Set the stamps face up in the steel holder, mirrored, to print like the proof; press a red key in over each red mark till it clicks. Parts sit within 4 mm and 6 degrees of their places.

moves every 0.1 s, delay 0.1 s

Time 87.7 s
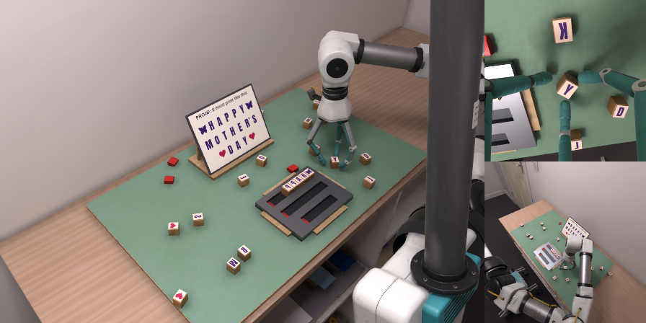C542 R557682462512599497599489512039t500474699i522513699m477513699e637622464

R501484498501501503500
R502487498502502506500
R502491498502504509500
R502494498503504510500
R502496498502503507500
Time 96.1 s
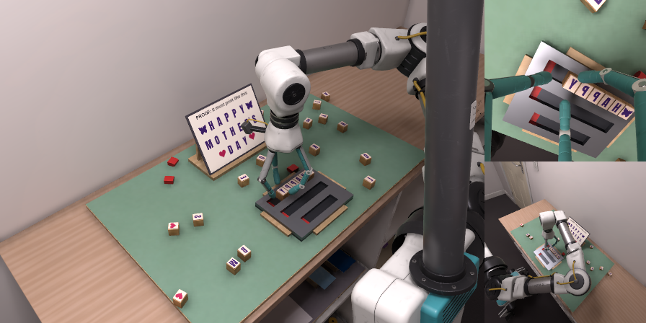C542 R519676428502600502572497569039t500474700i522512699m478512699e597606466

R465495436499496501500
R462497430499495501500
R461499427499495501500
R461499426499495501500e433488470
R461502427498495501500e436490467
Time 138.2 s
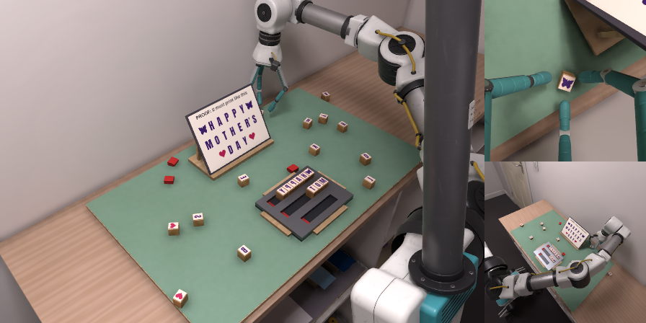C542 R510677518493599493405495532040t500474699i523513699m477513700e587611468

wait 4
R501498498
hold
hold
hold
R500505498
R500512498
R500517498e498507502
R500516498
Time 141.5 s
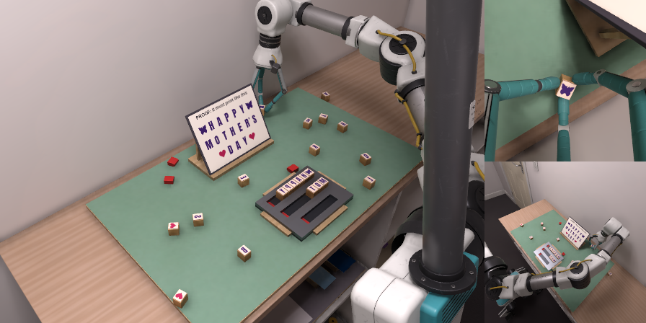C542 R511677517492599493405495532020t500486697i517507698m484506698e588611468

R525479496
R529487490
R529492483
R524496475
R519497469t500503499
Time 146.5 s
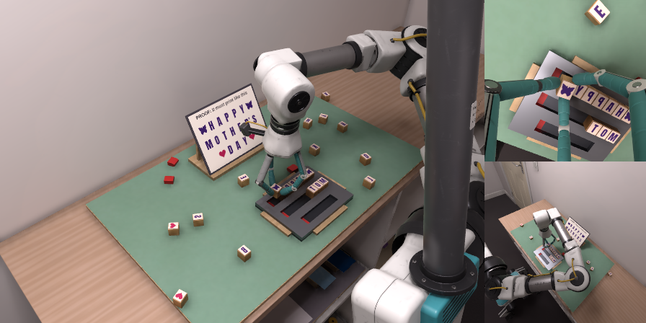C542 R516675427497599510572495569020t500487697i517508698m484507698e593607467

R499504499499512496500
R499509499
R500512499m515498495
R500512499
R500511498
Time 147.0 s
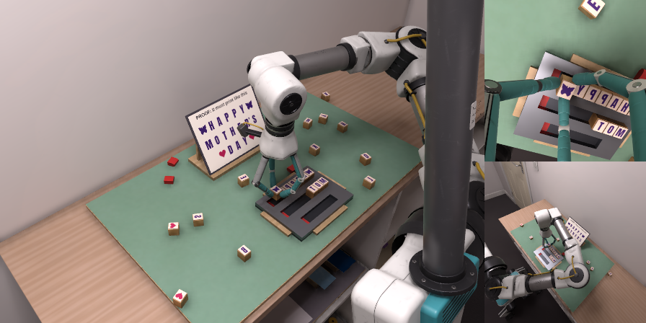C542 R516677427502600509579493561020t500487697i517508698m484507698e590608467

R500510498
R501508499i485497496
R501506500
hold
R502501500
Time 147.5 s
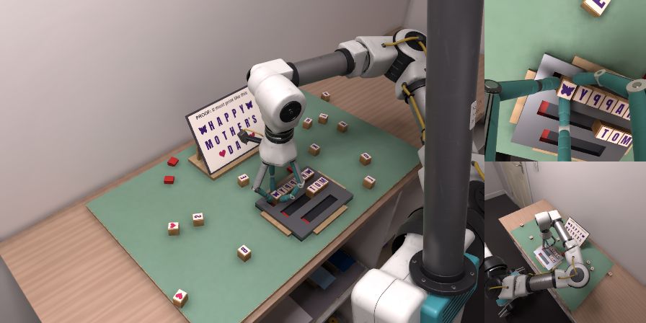C542 R516681427502600509579493561020t500487697i517508698m485507698e590610467

hold
R501499500t500502500
hold
hold
Rt500502499m514497496
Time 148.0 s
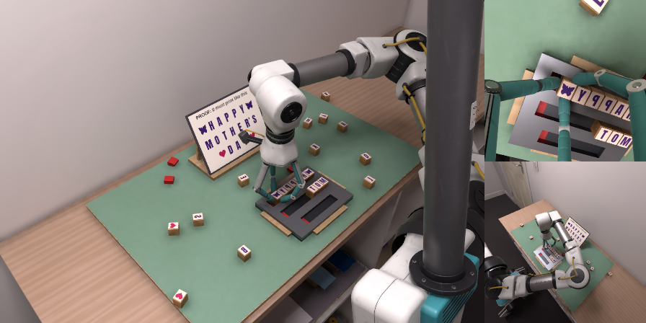C542 R517682427502600509579493561020t500487698i517508698m485507698e590610468

hold
Rt500501499i489497497m511498497
Rt500501500i496499499m504499499
Rt500499500i501500500m500501500
Ri501501500m499501500
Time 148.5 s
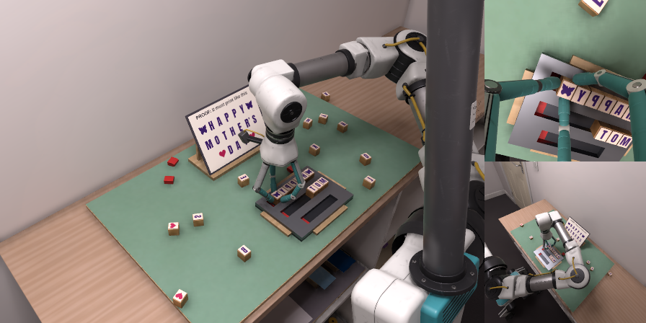C542 R517682427502600509579493561021t500486697i517508699m484507699e590610468

Rt500498500i501501500m499501500
Rt500497501i502501500m498501500
Rt500493501i504503500m495503500
Rt500492501i504504500m495504500
Rt500493501
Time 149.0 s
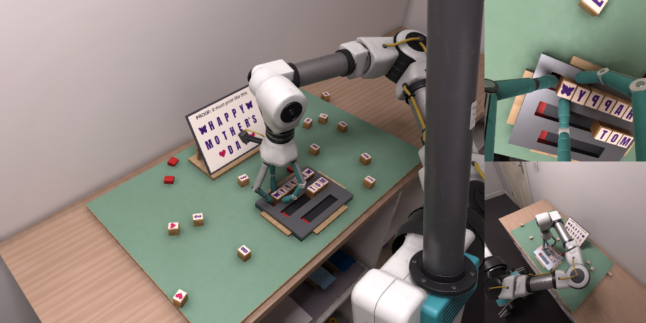C542 R517682427502600509579493561031t500480698i521511699m480510699e590610468

Rt500496501i501501501m498502501
Rt500495502
R500495498t500494501m500501500
R500492498t500495501e503496499
R500487499t500496501
R501483500501501500500t500501500i500501500
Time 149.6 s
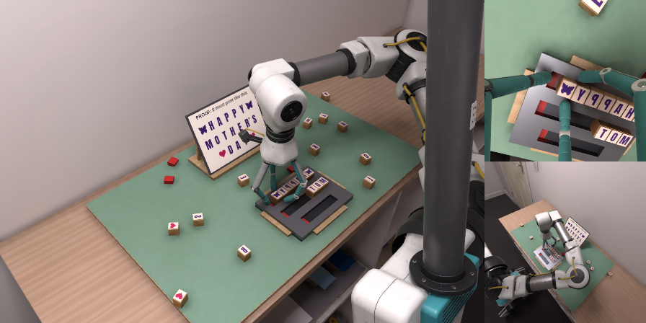C542 R517681427502600509579493561041t500473700i523513700m477513699e591610468

R503483507500504500500
R506484518500509500500
R512488536499517500500
R518492553499524501500
R522495567498530501500e549514505
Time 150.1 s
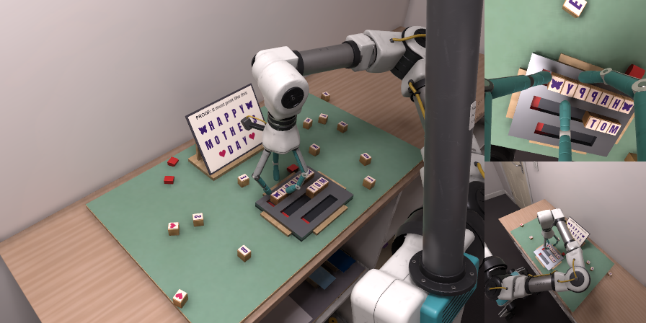C542 R518675432502600509584493554040t500473700i523513700m477513699e595608467

R525497574498533501500
R526498577498534501500
R527499578499535501500
R527499578499535501500
R528499578499535501500e529512499
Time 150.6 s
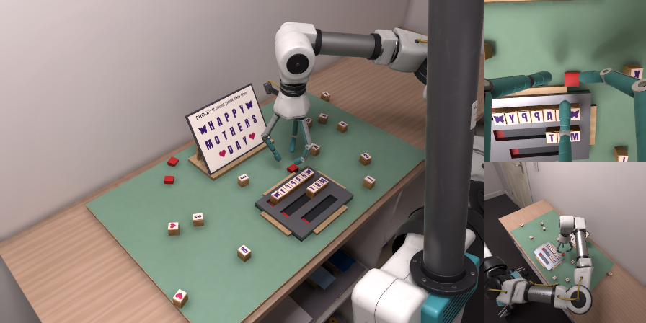C542 R527674460503600504599496515040t500473700i523513700m477513699e612614468

R527499577499535501500e523508498
R528499577499535502500
R527501576500535502500
R526503573500533502500
R522505560501527501500
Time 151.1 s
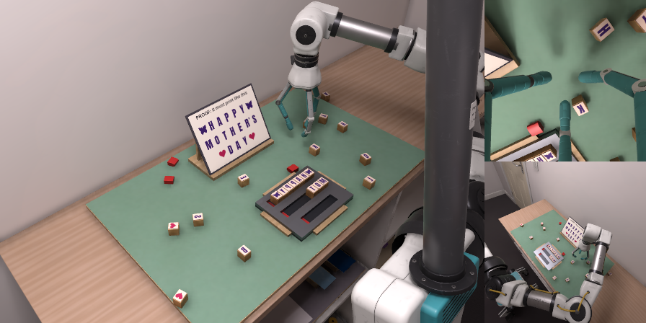C542 R538674490502600500595498468040t500473700i523513700m477513699e621618468

R516506544501520501500
R510504525501512501500
R505502512
hold
R500499500501501500500
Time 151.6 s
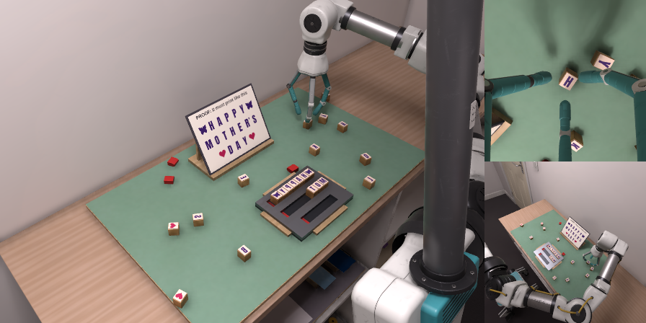C542 R544677507500600499583499444040t500473700i523513700m477513699e623620468

hold
hold
R500505497t500503500i497498500m502499501
R501512496t500503499i496497499m503498500
R501517496t500508498i490494497m509495498
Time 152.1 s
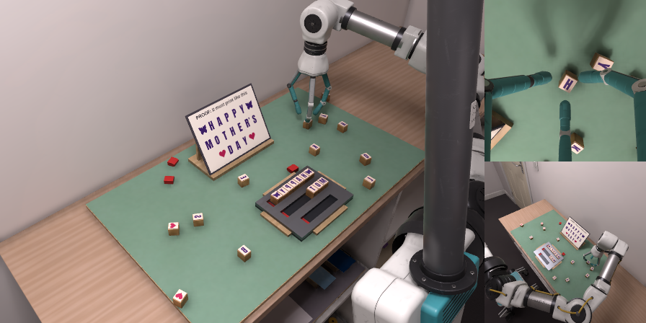C542 R544677508500600500582500443039t500474700i522513700m477513699e623620468

R501516497t500501500i498499500m502499500
R500511498i502502501m499501501
Ri505503502m496503501
Rm498501500
Ri501500500
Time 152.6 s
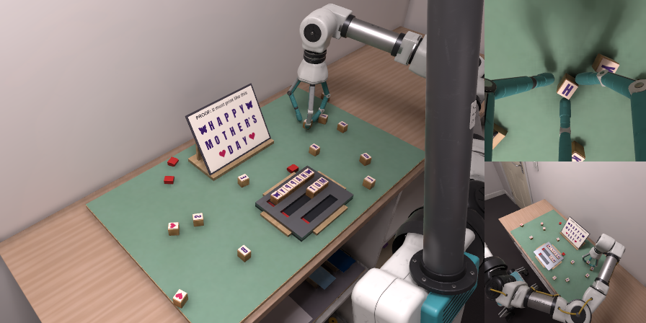C542 R544683507500600500583500444033t500477699i520511699m480511700e624622468

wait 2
Rt500504500i495498500m504498500
hold
Rt500505500i495498500m504498500
Rt500504500i499500500m500501500
Rt500501500i499499500m501500500
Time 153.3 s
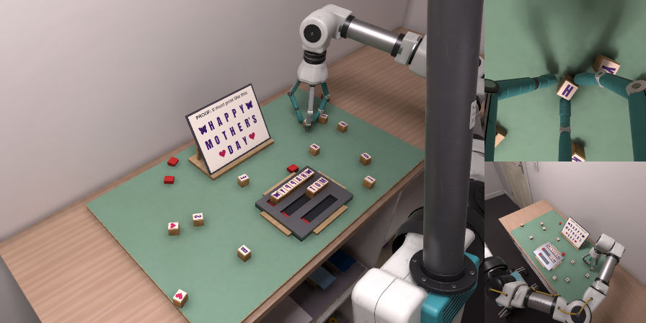C542 R544683507500600500583500444027t500481699i517510700m482510700e624623468

Rt500503499i493496498m506497498
Rt500506498i488493496m512493496
Rt500509497i485492495m515492495
Ri486494495
hold
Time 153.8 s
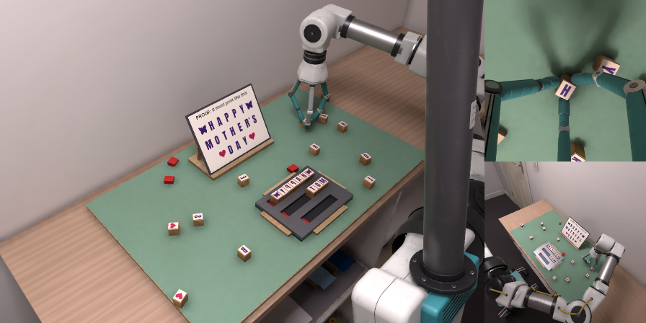C542 R544683507500600500583500443020t500486698i515506699m483508699e624623468

R500497498i486495495
R500495498t500505498
R500490498
R500484499
R499478494501498500500
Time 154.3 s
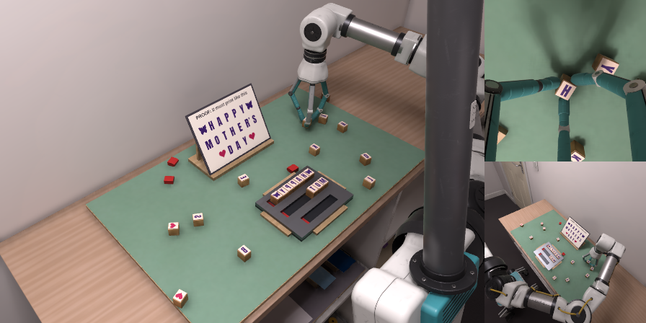C542 R544682507500600500582500443020t500487698i515506699m483508699e624622468

R498472484501493500500e500489498
R496472466501484500500
R494475445500474500500
R492483427500465500500
R491490417499459500500
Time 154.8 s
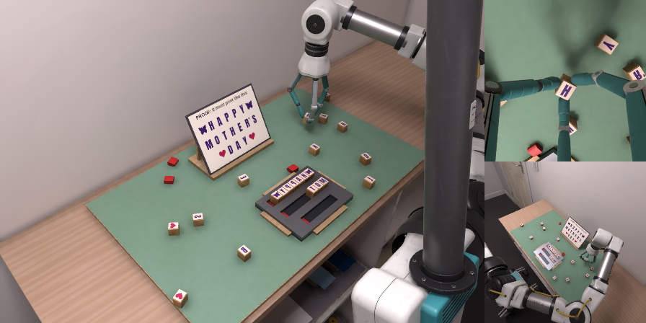C542 R543673497500600501591500459020t500487697i515506699m483508699e625619467

R490494411499456500500e506498498
R491497409499455500500i485496495m515495495
R491498408499455500500
R490499408499455500500
R490501409499456500500e483493503
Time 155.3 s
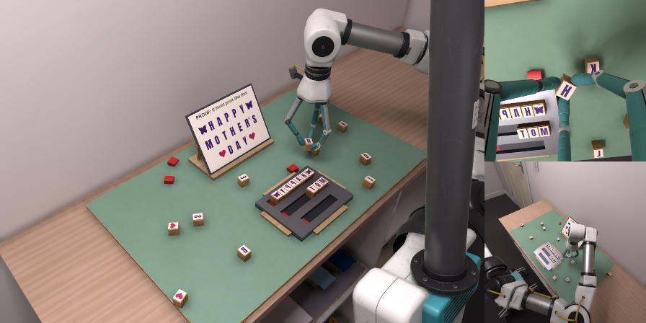C542 R539671463499600501599500516019t500487697i515507699m483508699e626617466

R490504411499456500500e475491503
R492507421499461500500e476491503
R494509437499469500500
R496508457499479500500
hold
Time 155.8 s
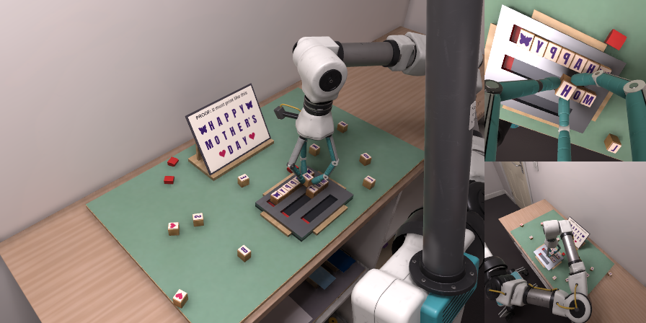C542 R535673433499600501577500564019t500487697i515507699m483508699e617613467

hold
hold
hold
R500499498
Rt500504499i485496495m516496495
R500502498501500499500
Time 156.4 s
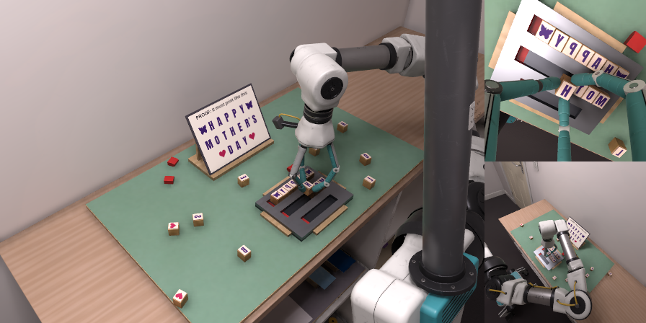C542 R535674429499600500573501569019t500487697i515507699m483508699e614613468

R498507497503500497500
R498512497504501496500
R498513497
R499512498
R500510498501500499500
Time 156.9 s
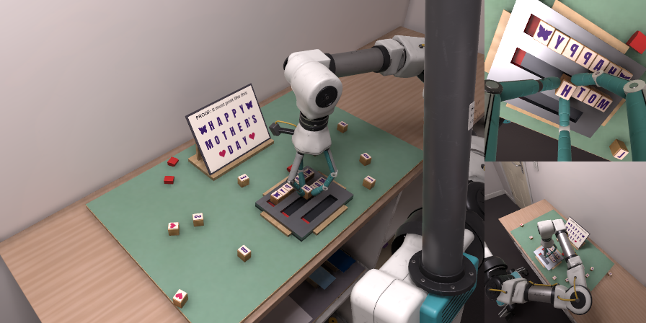C542 R535678429503600503573496568020t500487698i515507699m483508699e611612468

R500509499
R500507499i484497495
R501504500
R502502500
hold
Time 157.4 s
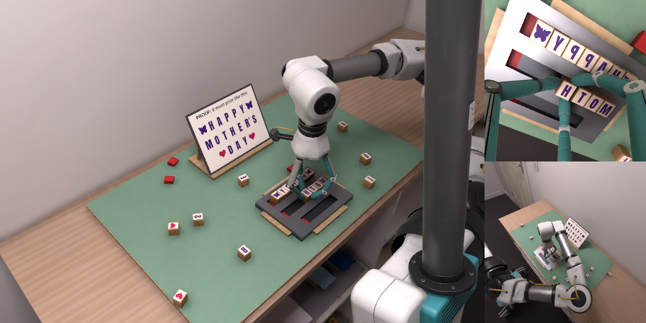C542 R535681429503600504573495568020t500487698i515507699m483508699e610614469

R501500500
hold
R500499499
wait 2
Rt500502500i492498498m508498498
Rt500499500i500500501m500500501
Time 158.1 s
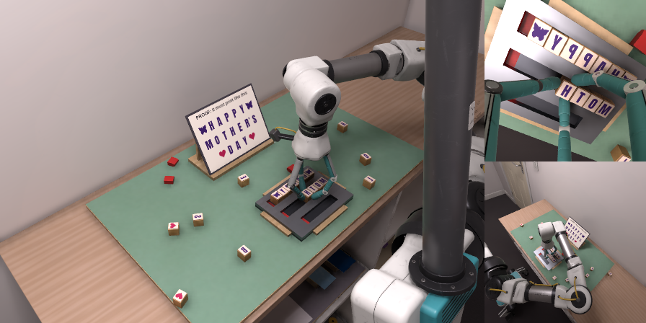C542 R535682429503600504573495568020t500487698i515507699m483508699e610614469

Ri501501500m499500500
Rt500498500m499501500
Rt500498500i501501499m499501499
Rt500497500i502501500m498502500
Rt500492501i506504500m495504500
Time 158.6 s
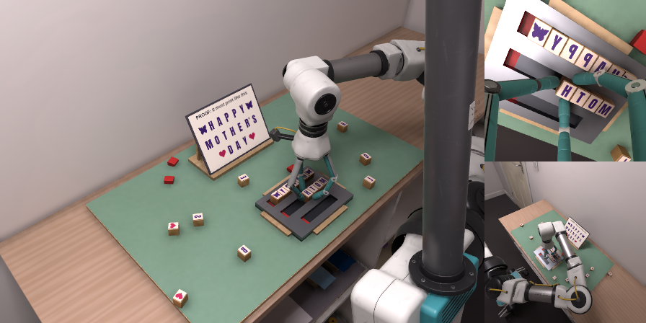C542 R535682429503600504573495568025t500484698i517508699m481509699e610614469

Rt500492501i505504500m496503500
Rt500493501m498502500
Ri502502500
R500497499i502502500
R500493499
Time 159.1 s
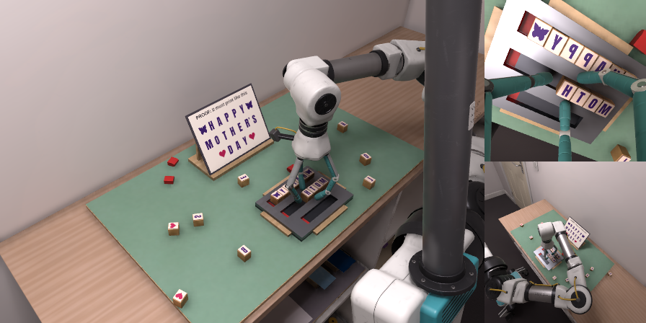C542 R535682429503600504573495568038t500475699i521512699m477513699e610614469

R500489499i502502501
R500484498
R497483499500503500500i500500501
R492483501500509500500i499499500
R484487505500521500500e492492499
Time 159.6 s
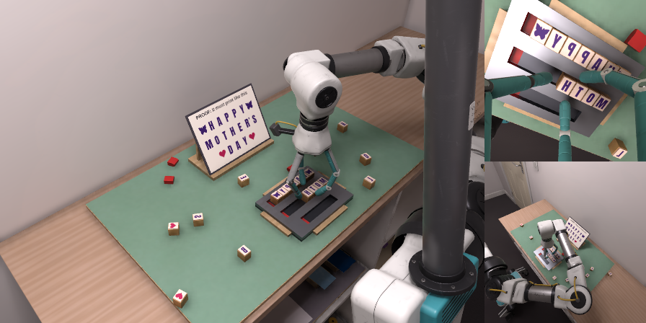C542 R535677429503600503574495567040t500475699i523514700m477513699e610613468

R473490510499534501500e485490497
R465493513499545501500e479489497
R459496516500552501500e474491498
R456498517500556502500e473491497
R455498517501558502500e472490496
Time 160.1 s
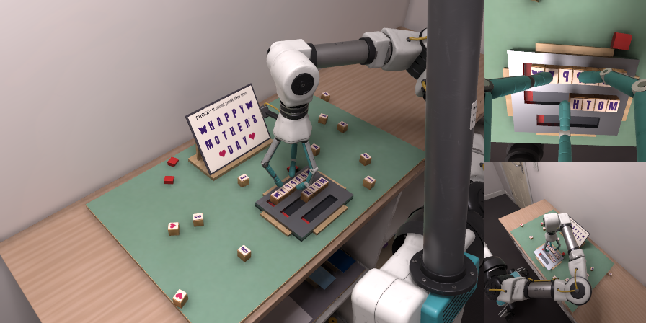C542 R523674434504600500597496524040t500475699i523513700m477513699e604608467

R455499517501558502500e471490495
R455499517501558502500e472491495
R455500517501558502500e470492494
R457502516501557502500e472493494
R462505514502551502500
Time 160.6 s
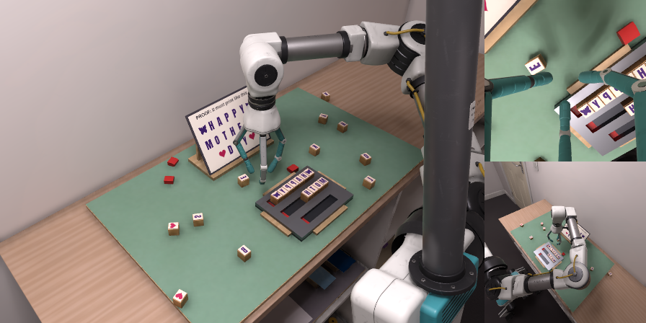C542 R506674441502600499586498449040t500475699i523513700m477513699e592604465

R469507511502540501500
R479505507501527501500
R489502503501515501500
hold
hold
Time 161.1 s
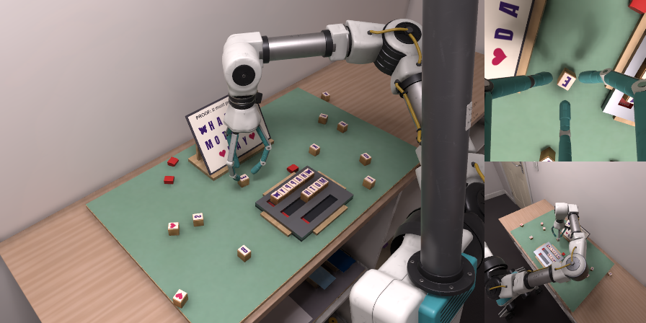C542 R496677445500600500555500416040t500475699i523513700m477513699e583602463

hold
hold
R500506498
R501513498
R501518499
R501517499
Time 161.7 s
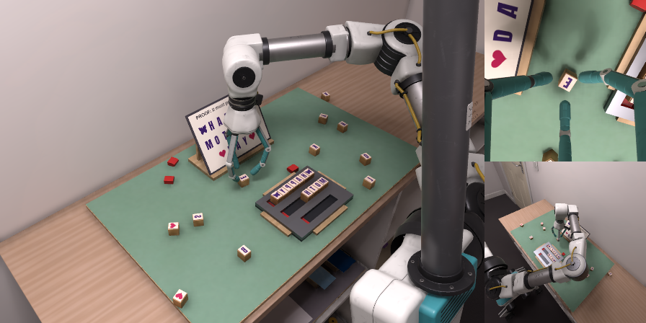C542 R496678445500600500554500416040t500475699i523513700m477513699e583603464

R500511499
R500506498
hold
hold
hold
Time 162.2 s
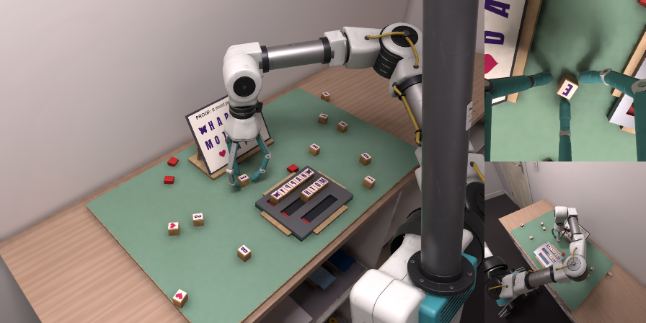C542 R496683445500600500554500416040t500475699i523513700m477513699e583605465

hold
Rt500504500i495497499m505498500
Rt500510500i490494499m510495500
Rt500501500i498498499m502499499
Rt500504499i493496498m506496498
Rt500506498i489494496m511494496
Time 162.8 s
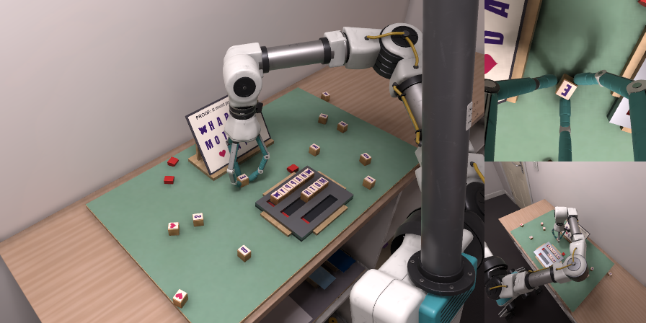C542 R496683445500600500554500416028t500480699i518510699m482510699e583605465

Rt500510497i487493496m513493496
Rt500506498i488495496
hold
R500497499i488496496
R500495499
R500490499
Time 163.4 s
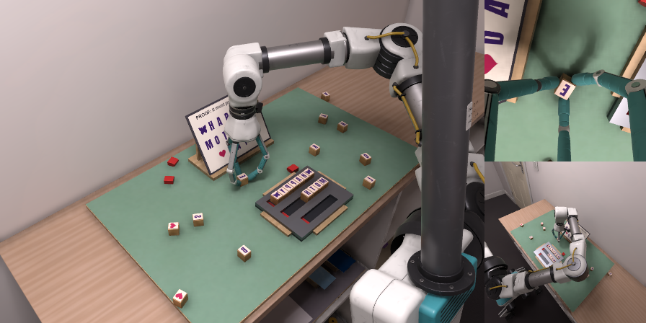C542 R496683445500600500554500416021t500485697i516507698m483507698e583605465

R500485498t500503499
R502478497500496500500
R507472495500490500500i487496496
R515471491500479500500m512496496
R524475485500466500500e522496502
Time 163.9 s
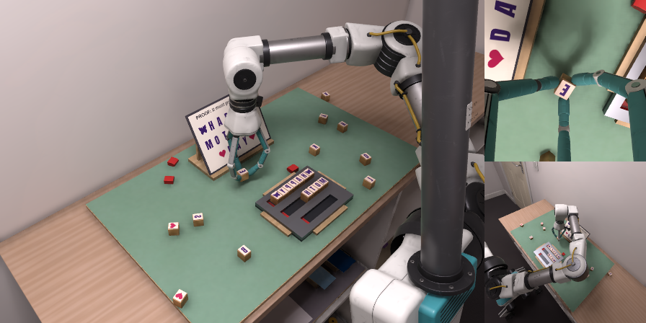C542 R497678445500600500557500418021t500485697i516507698m483507698e584603464

R532483481500455500500
R537490478500448500500
R539495477500444500500
R540498477500442500500e530512507
R540498476500441500500
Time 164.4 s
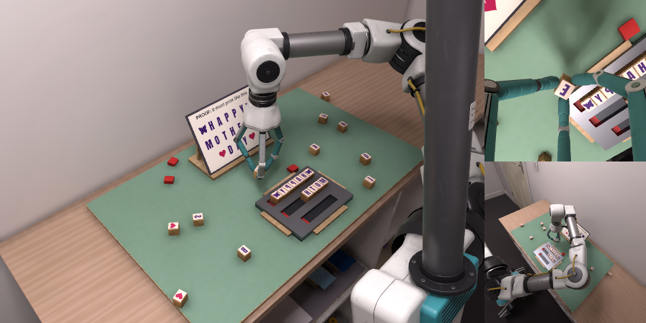C542 R508671438499600500592501461021t500485697i516507698m483507698e593603465

R541498475500441499500m513496496
R540501476500442499500
R539505477500443499500e525516505
R535507479500450500500i487497496
R528509483499460500500
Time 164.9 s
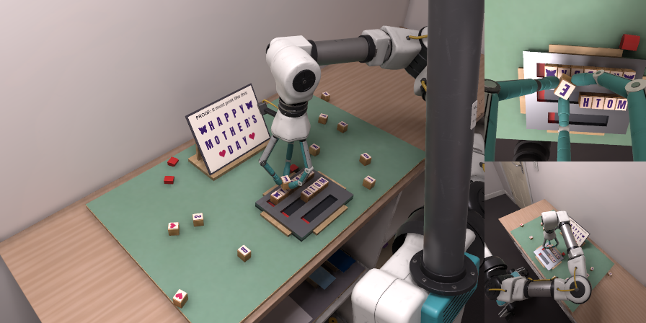C542 R524672430500600500593500537021t500485697i516507698m484507698e603608467

R519508488499473499500
R510505493499485499500
R504502496500493499500
hold
hold
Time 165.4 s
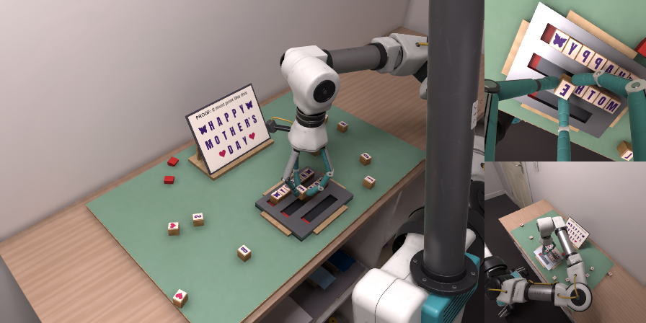C542 R531674425500600499573500569021t500485697i516507698m483507698e608612468

Rm513497496
hold
R500501499500500501500
R501507499
R501511500501500502500
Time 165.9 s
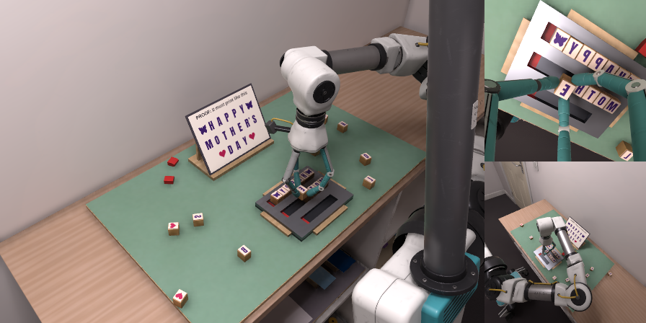C542 R531675425500600499572500569021t500485697i516507698m484507698e608612468

R501513500
R500512500
R500511499
R500509499
R501507499
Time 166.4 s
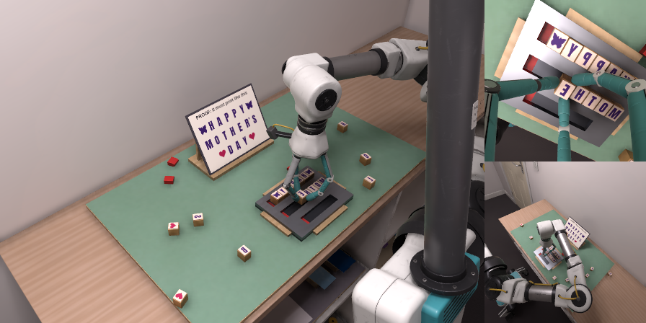C542 R531679426499600500572501569021t500485697i516507698m484507698e609614469

hold
R502504500m514496496
hold
Ri489499498m515497496
Ri489500498
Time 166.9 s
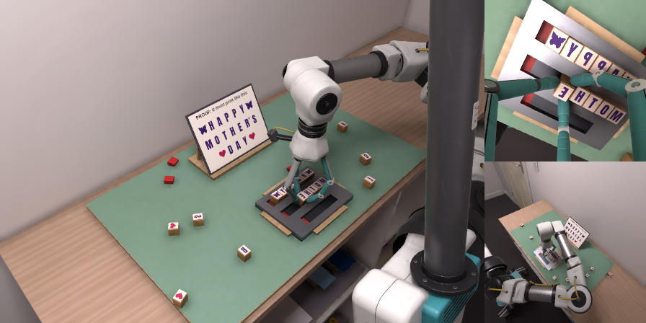C542 R532681426498600500572501569021t500485697i515505697m483507698e610615469

hold
Rm515496495
hold
R500501500i488501498
R500499501499500499500
R499495501496501496500
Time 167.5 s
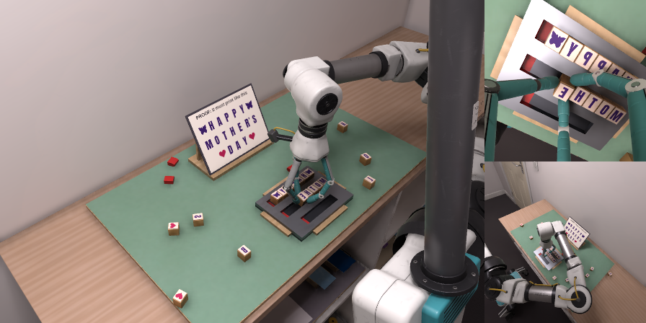C542 R532681426498600500572501569021t500485697i515505697m483507698e610615469

R497492501494502494500
R496489501492503492500e491497500
R496486500492503492500i487498496e491497500
R496484500492503492500t500502500i486498496
R497487500493502493500
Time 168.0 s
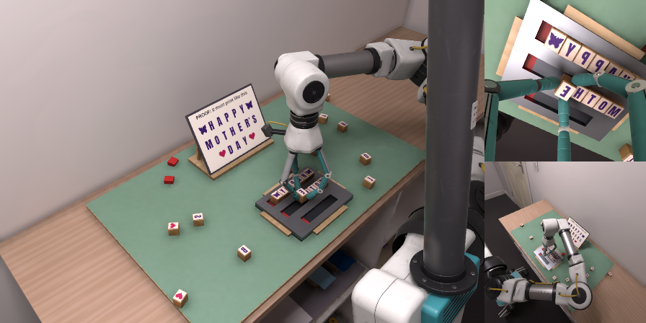C542 R531678426506599492574501567021t500486697i515508698m483508698e607615469

hold
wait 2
R500498498
hold
Ri486497496
R500497499
